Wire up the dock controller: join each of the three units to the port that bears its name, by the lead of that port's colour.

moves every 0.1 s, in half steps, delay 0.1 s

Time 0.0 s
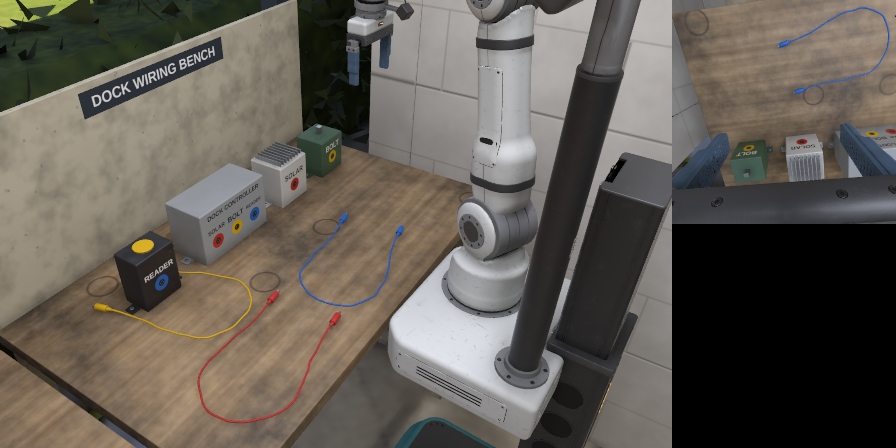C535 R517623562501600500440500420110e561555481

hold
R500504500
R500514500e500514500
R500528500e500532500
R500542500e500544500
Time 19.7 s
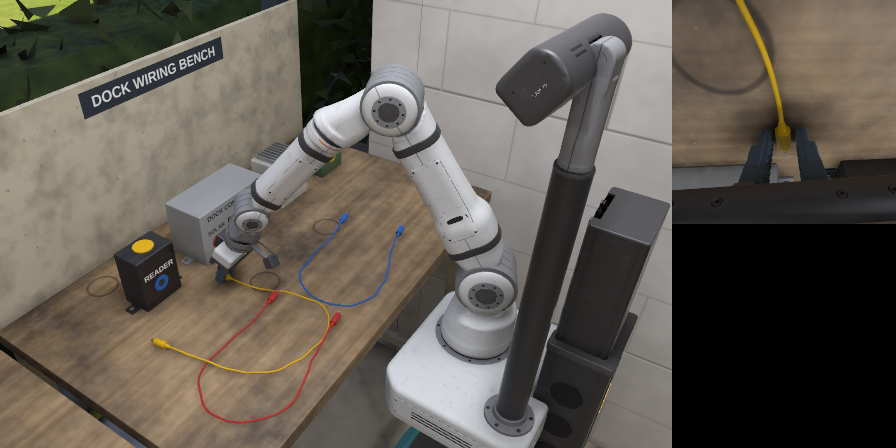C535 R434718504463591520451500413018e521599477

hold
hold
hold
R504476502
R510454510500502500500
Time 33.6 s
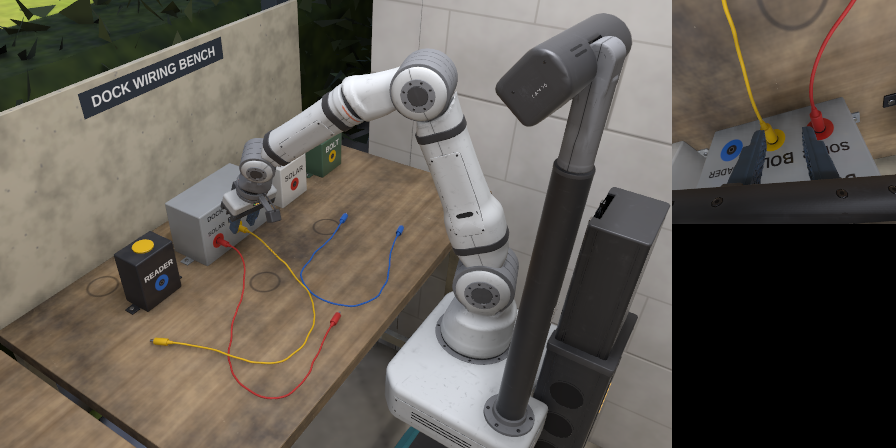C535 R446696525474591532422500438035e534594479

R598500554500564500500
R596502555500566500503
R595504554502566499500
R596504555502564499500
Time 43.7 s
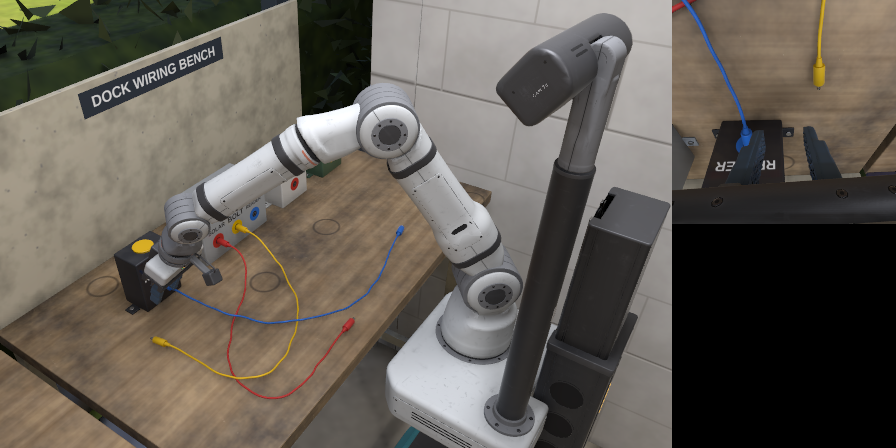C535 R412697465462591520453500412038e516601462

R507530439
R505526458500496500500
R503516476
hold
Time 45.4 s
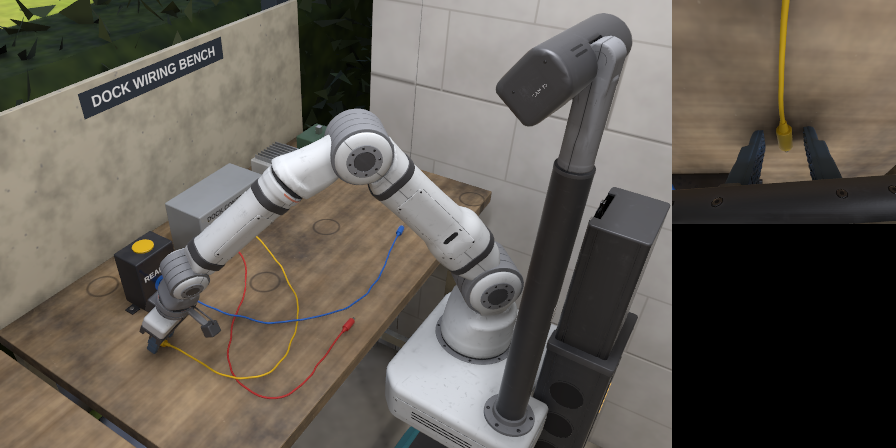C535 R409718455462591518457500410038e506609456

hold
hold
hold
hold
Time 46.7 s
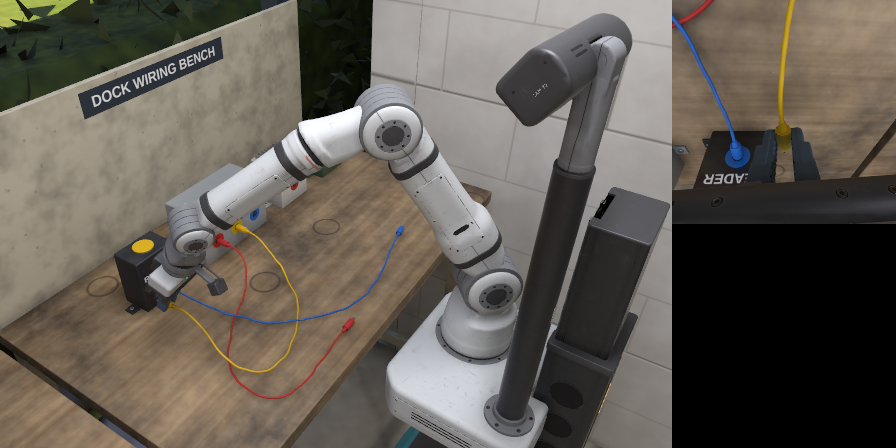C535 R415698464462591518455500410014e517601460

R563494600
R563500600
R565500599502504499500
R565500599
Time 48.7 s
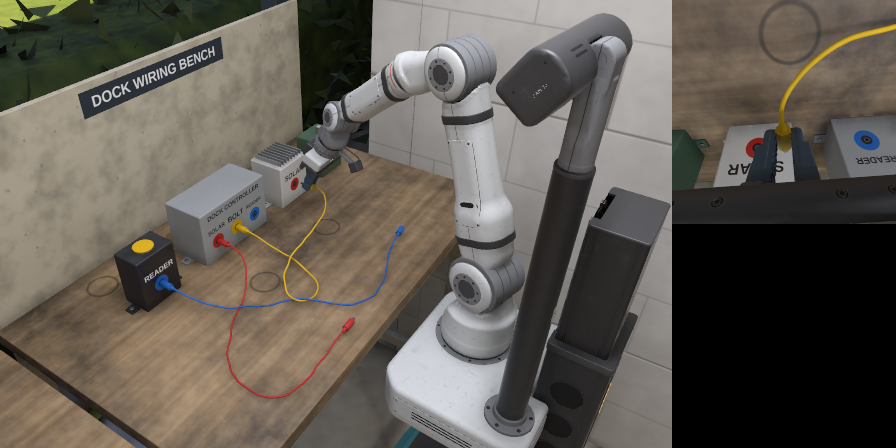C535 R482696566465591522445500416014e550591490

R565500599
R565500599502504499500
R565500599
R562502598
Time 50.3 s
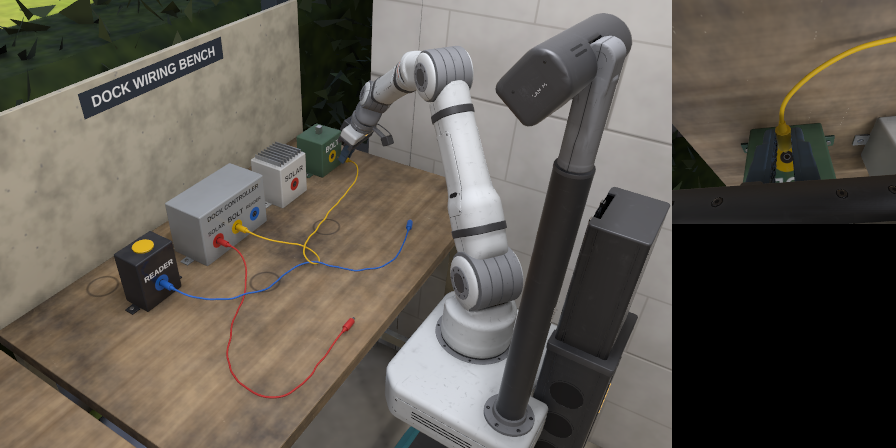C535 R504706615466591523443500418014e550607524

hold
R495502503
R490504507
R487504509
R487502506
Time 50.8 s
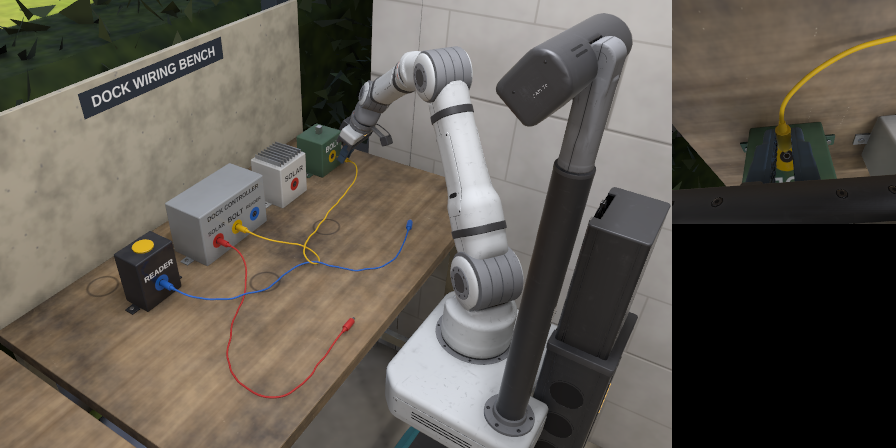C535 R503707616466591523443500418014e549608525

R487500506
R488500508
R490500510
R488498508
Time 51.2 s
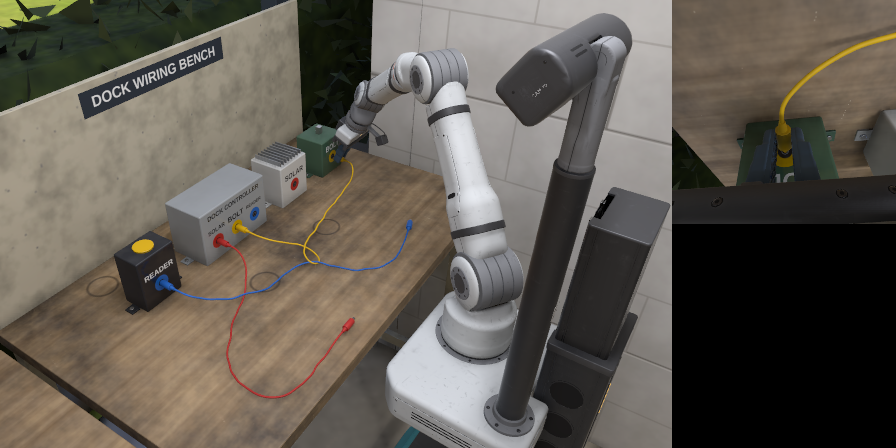C535 R501707617466591523443500418014e548609526

R485498510
R483500511
R482500512
R479500515
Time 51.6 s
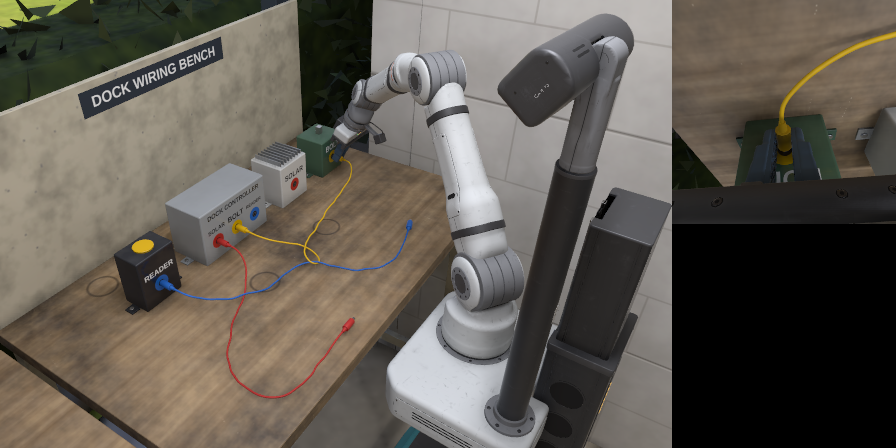C535 R500707618467592522443499418014e547610527

hold
R485500510504500502500
hold
hold
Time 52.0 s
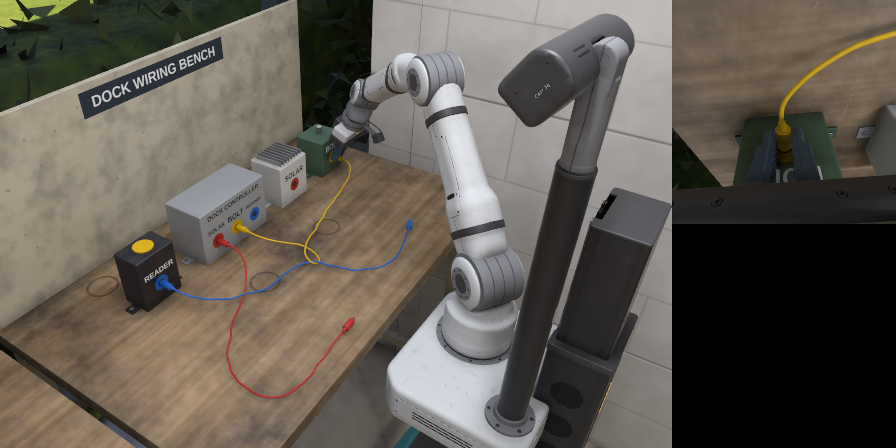C535 R499707618467592522443500418014e546611528

R492500506
R497500502
R500500500
R503500498
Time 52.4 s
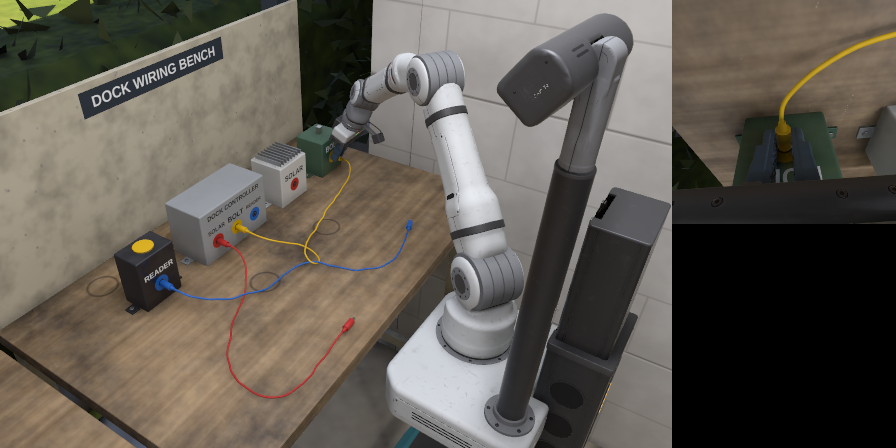C535 R499707618467592523443500418014e547610527

hold
hold
R502498499500500500518
R500498500
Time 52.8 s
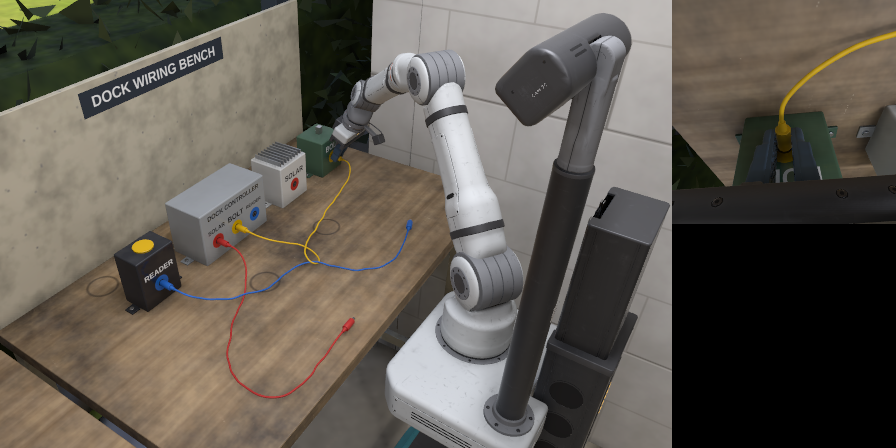C535 R499707618466591524443500418014e547610527

hold
hold
hold
hold
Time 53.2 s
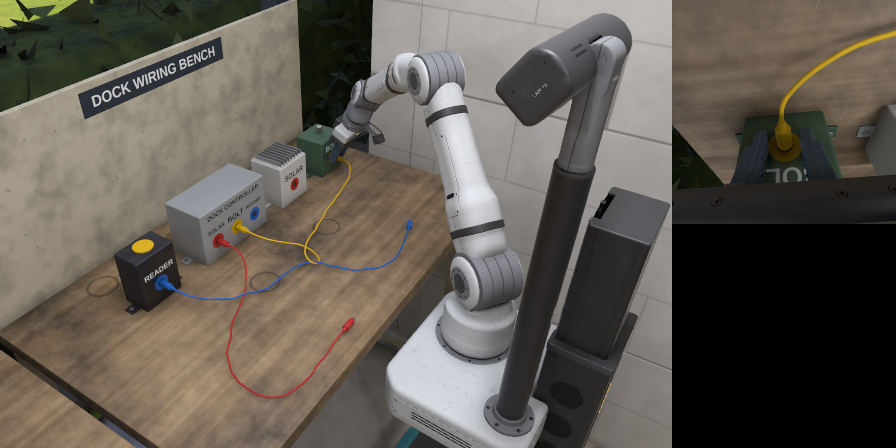C535 R499707618466591524443500418032e547610527

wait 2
R510478490500508500500
R521456478500518500503
R537444455500530500500
R547452434498540501500
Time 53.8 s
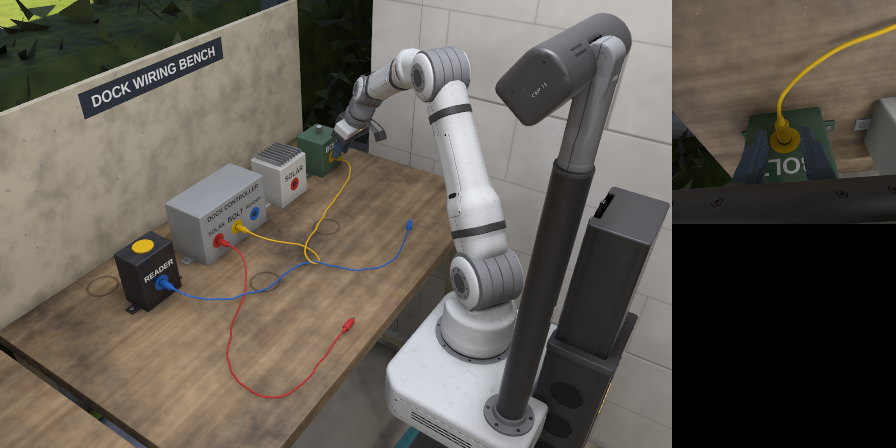C535 R502701615468591527436500423032e548607523

R552468421498548501500
R556484411500552500500
R555498407500556500500
R554502405500558500503
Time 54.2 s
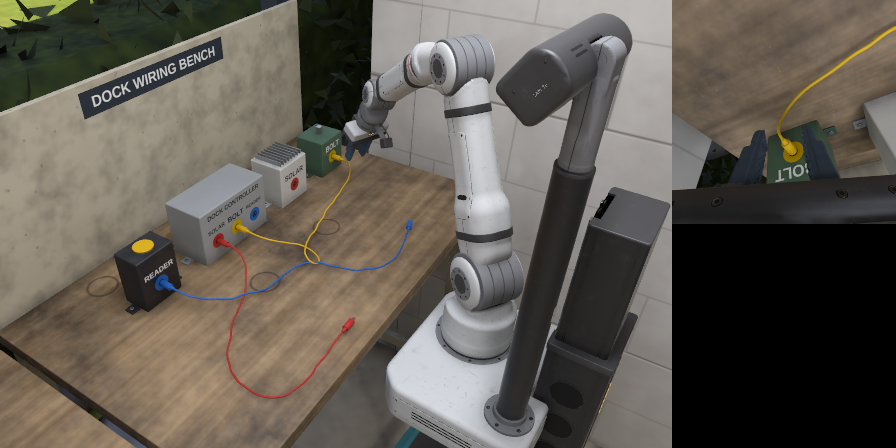C535 R513696599479591536414500450035e554595506

R554502405500560500500
R554502405498560501500
R555502404498560501500
R557504406497560499500
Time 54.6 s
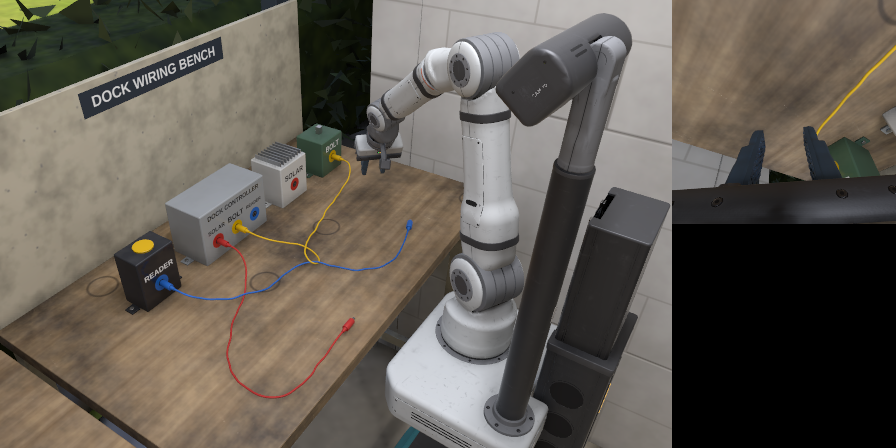C535 R524696579495591542401500489038e559589488

R555504404499556498500
R555508404499550498500
R553514408500542500500
R547522417498532501500
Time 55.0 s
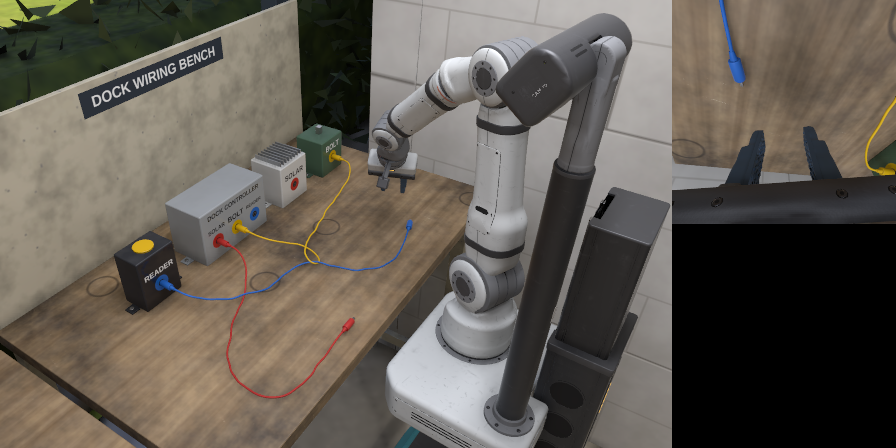C535 R535697559511590541404500527038e565586473

R536526436498518501500
R526526456
R513518477
hold
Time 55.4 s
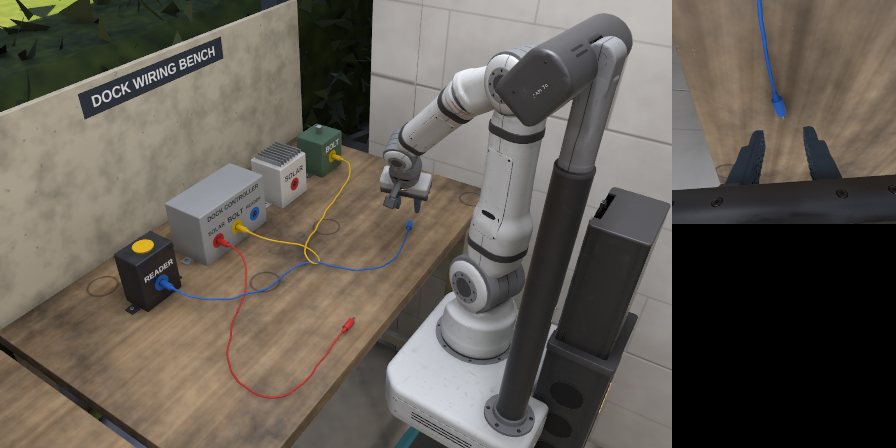C535 R542702547515590540407499537038e570586466

hold
hold
R506518508
R509538516
R508556519499500498500
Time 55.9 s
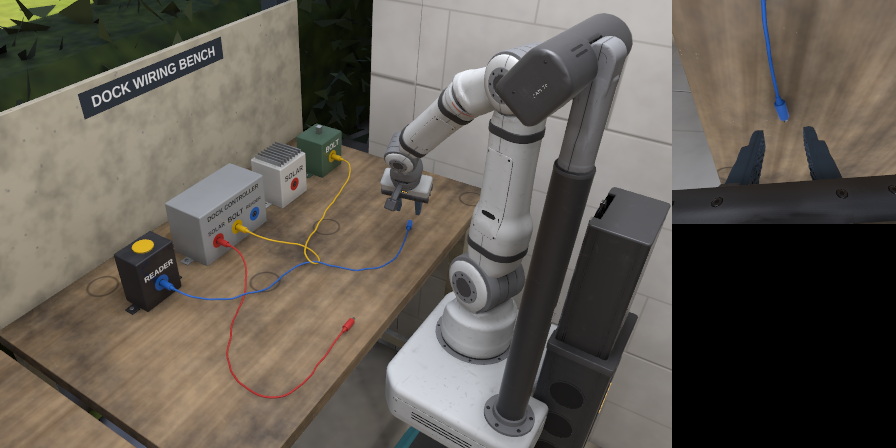C535 R543704547515591540407500537038e569586467

R509558516
R507550510
R502536506
R498518501
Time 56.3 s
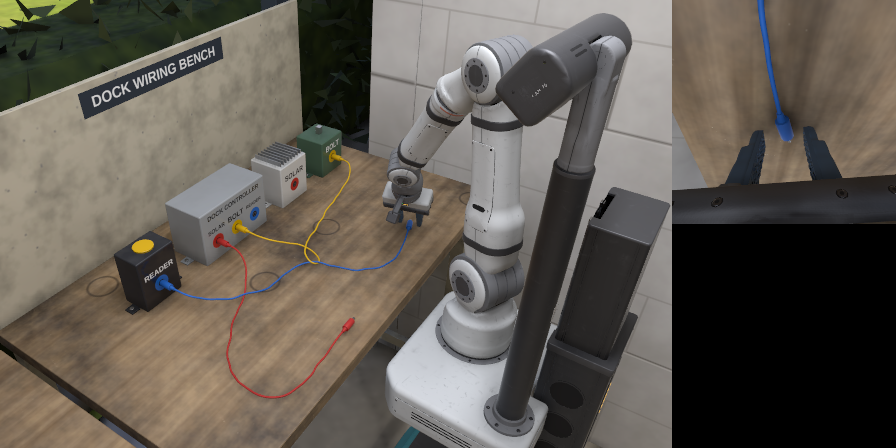C535 R545715550516591539407501537038e563587478

hold
hold
R500500500500500500462
hold
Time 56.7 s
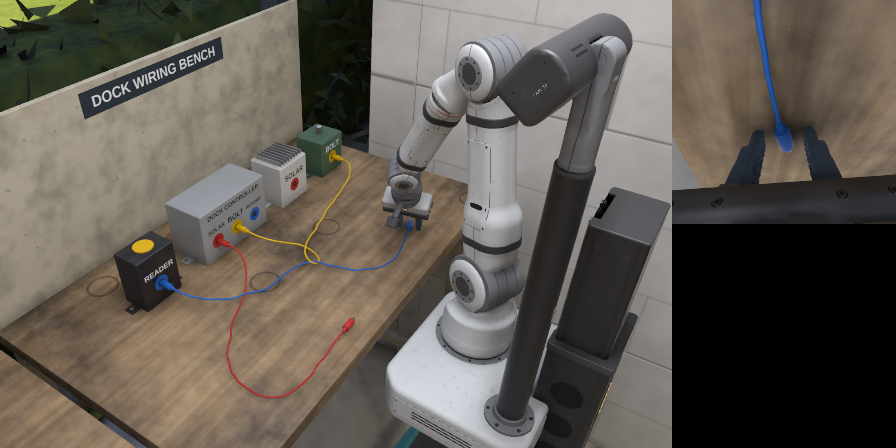C535 R545717550516591539407500537038e561587481

hold
hold
hold
hold
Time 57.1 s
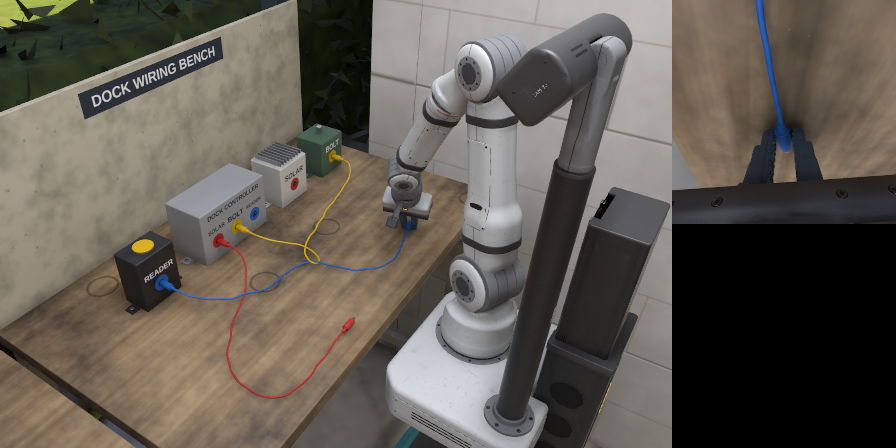C535 R545717550516591539407500537014e561588481

hold
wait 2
R497472499500492500500
R488442496500482500500
R461424493500470500500
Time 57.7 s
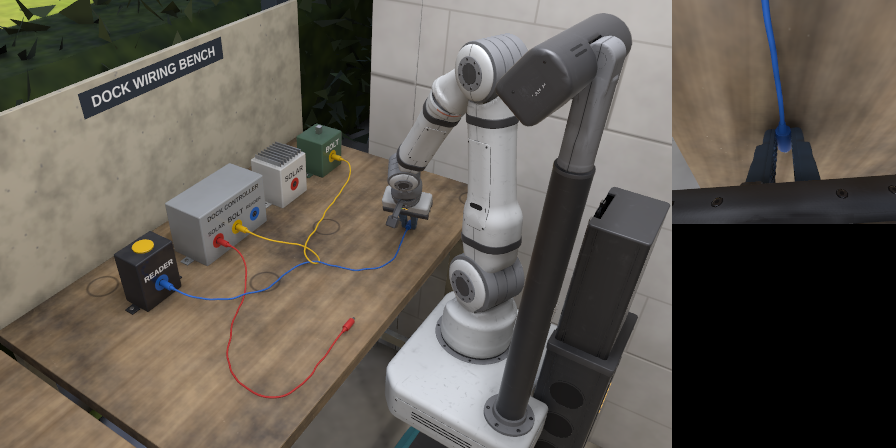C535 R544716550515591539406501535014e562587479

R430430490500460500500
R403454489500452500500
R388478485498446501500
R379496483498442501500
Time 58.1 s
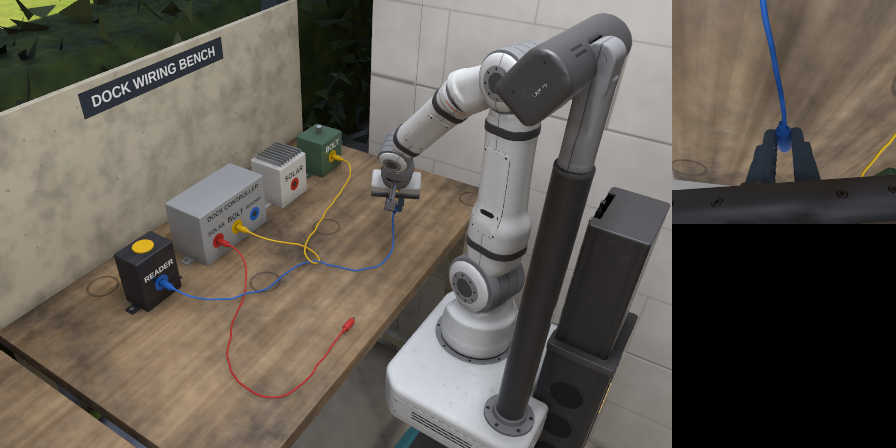C535 R532702548505591542400501510014e568586468

R375502484498440501500
R377504483500440500500
R377504483500440500500
R377506483498440501500
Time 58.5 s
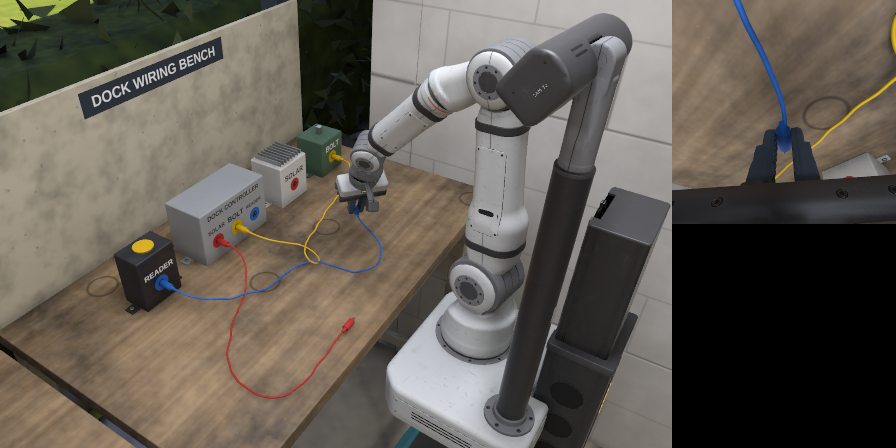C535 R507702545488591540405501468014e563586472

R379506483498442501500
R381506485499446503500
R380506488501452502500
R383510495500460500500
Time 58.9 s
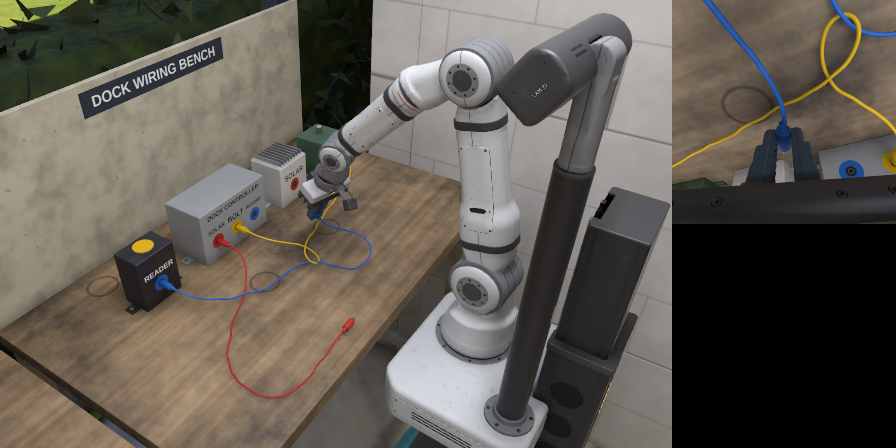C535 R482703541473591531426501433014e553588479

R391514504500468500500
R415518514498482501500
R442516518
R470510513
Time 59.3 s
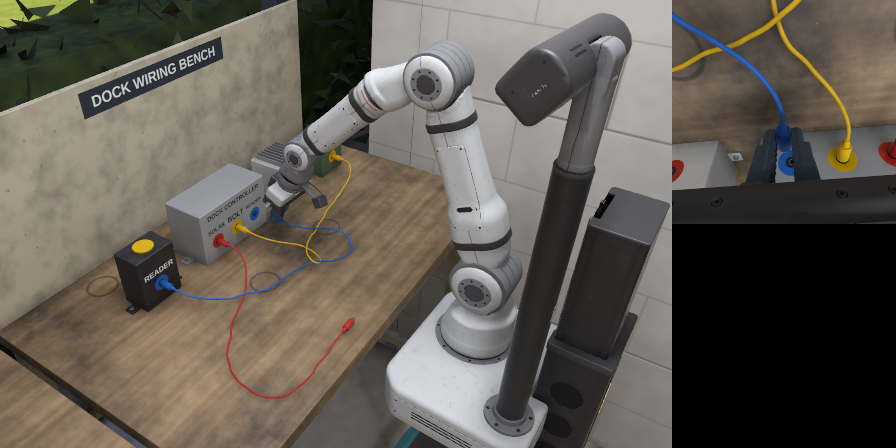C535 R460705542467591524443501418014e539593487

R489504505
hold
hold
R498502504
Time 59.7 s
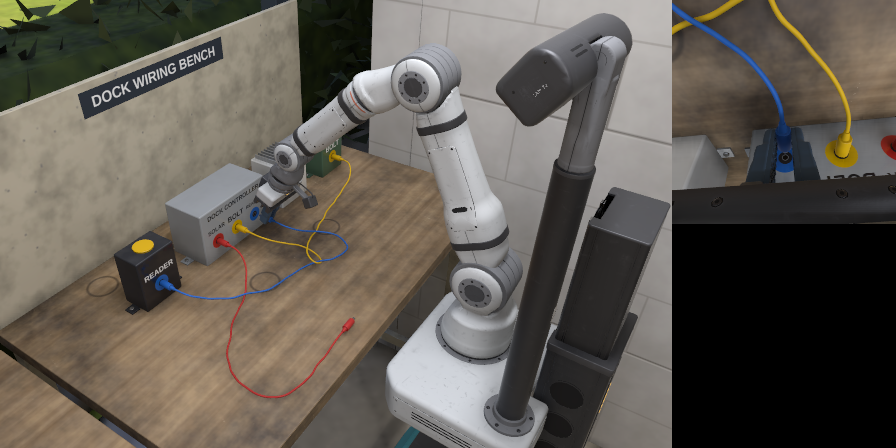C535 R456706543467591523443500418014e536595489

R493504507
R490504510
R488502511
R490498510
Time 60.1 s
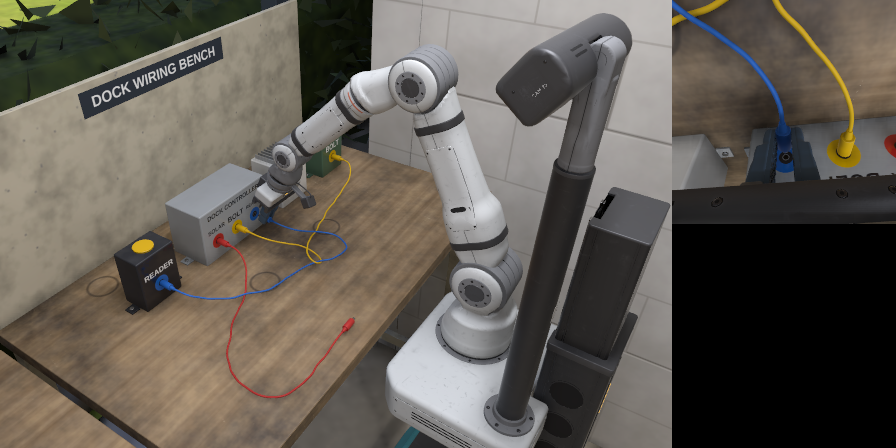C535 R455707544467591523443500418014e534595490

R488498508
R488500508
R488500508
R488498508
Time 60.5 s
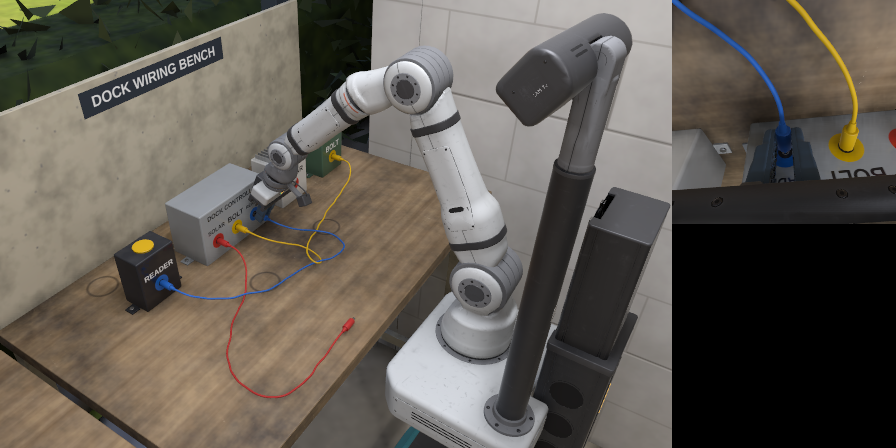C535 R452707546467591523443500418014e533596491

R485498510
R483498511
R482498512
R482500512
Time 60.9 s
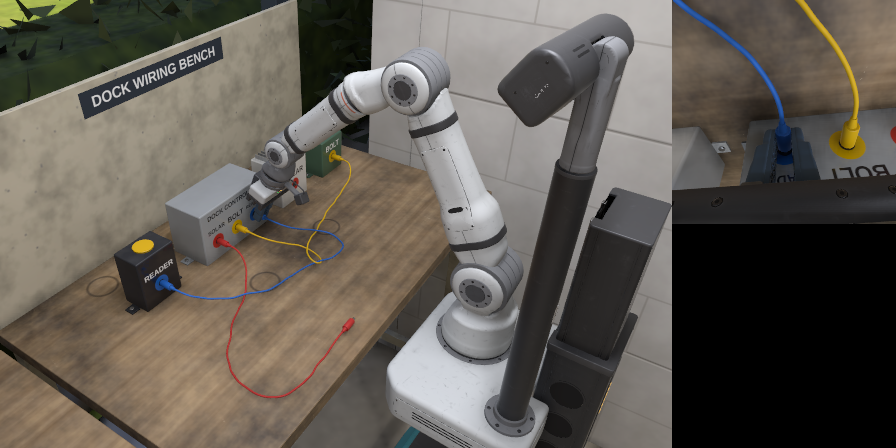C535 R451707547468592522443500418014e531597492

hold
hold
R492498506
R497500502
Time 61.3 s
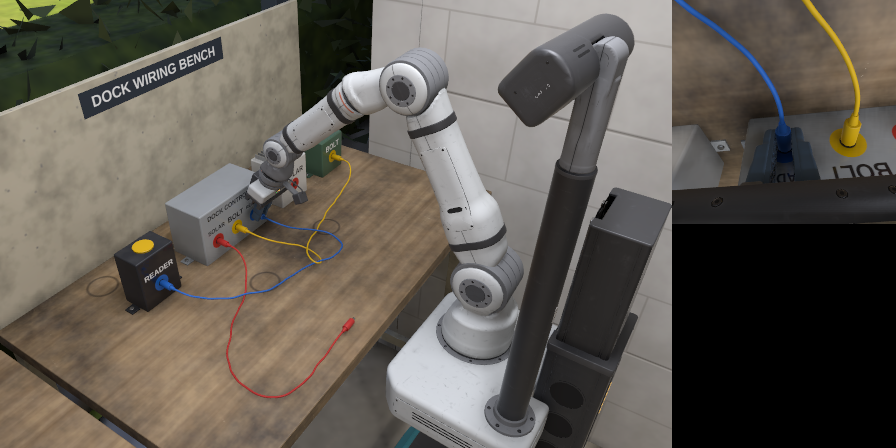C535 R451707547468592523443500418014e531598492

R500500500
R503498498
hold
hold
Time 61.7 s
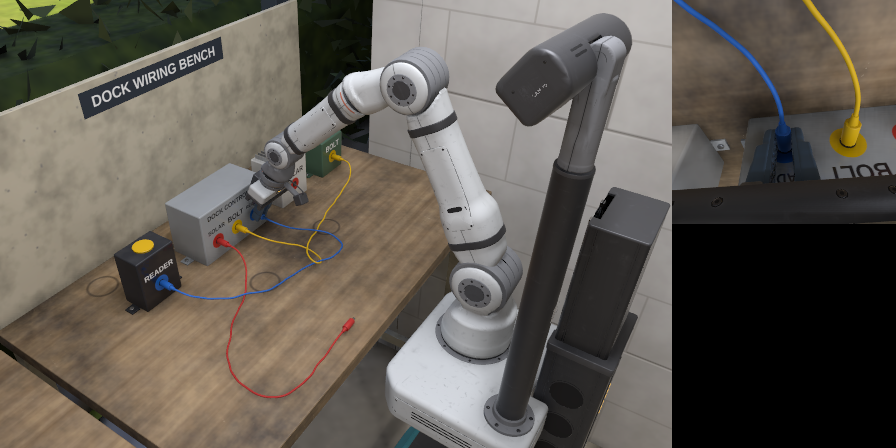C535 R451707547467591523443500418014e532597492

R502498499500500500518
R500498500
hold
hold
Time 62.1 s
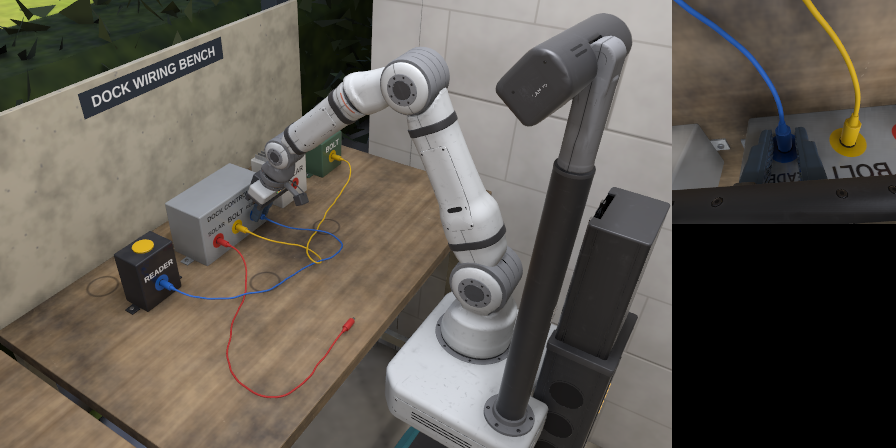C535 R451707547467591524443500418026e532597492

hold
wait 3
R510478490500508500500
R523456477500518500503
R538444450500530500500
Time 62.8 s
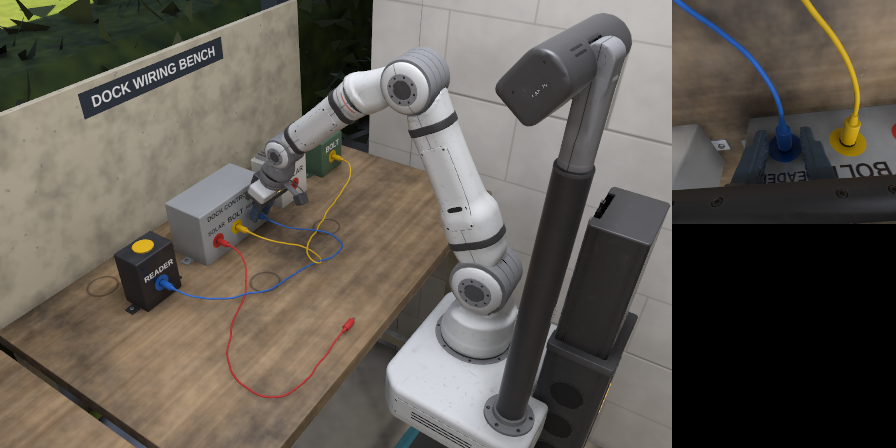C535 R451706547467591524441500419032e533596491

R548454428500538500500
R553470415500546500500
R557486406500552500500
R557498403500556500500
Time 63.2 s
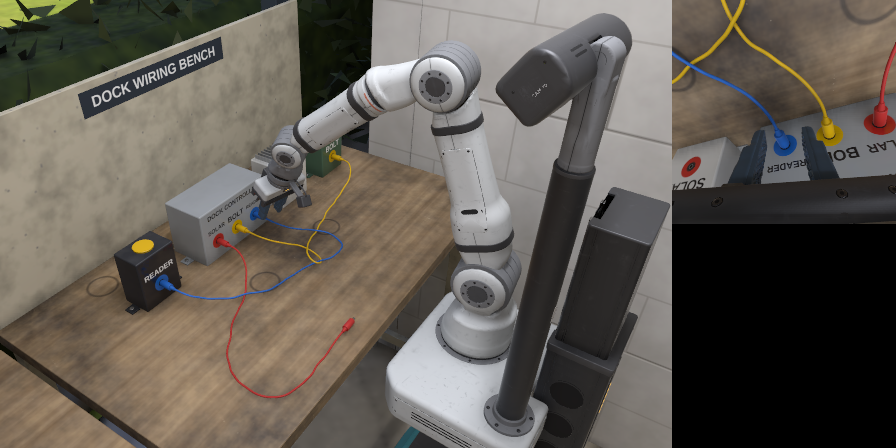C535 R460696534474591532422500437035e544590479

R556502401500560500503
R556504401497562499500
R557504398497562499500
R557504398497562499500
